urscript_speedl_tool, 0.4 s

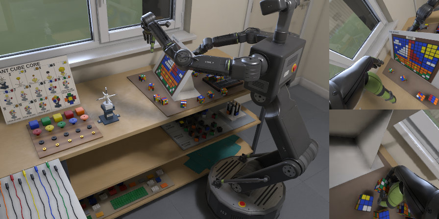R 222 1028 1998, 0 100 0, -79 0 61, 18, tips 17 24 107, 17 70 107, 6 44 68, -10 40 60, -21 39 55. L -51 748 1685, 0 100 1, -1 1 -100, 96, tips 15 12 123, 21 -106 124, 4 -106 125, -13 -107 122, -28 -104 102. Base. Camera 1086, 2 58 82, 100 -3 0

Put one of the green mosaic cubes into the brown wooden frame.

speedl(in_tool([-0.017, -0.093, -0.103, 0.01, -0.01, -0.75]), a=5) # right
rq_move(248) # right
set_thumb([0.000, 0.003, -0.002]) # right
set_index([0.002, -0.005, -0.001]) # right
set_middle([0.000, 0.000, -0.010]) # right
set_ring([0.000, 0.002, -0.004]) # right
set_little([-0.001, 0.003, -0.005]) # right
speedl(in_tool([-0.001, 0.001, 0.000, 0.00, 0.00, 0.00]), a=5) # left
rq_move(0) # left
set_thumb([0.000, 0.000, 0.000]) # left
set_index([0.000, 0.000, 0.000]) # left
set_middle([0.000, 0.000, 0.000]) # left
set_ring([0.000, 0.000, 0.000]) # left
set_little([0.000, 0.000, 0.000]) # left
set_base([0.000, 0.000, 0.000])
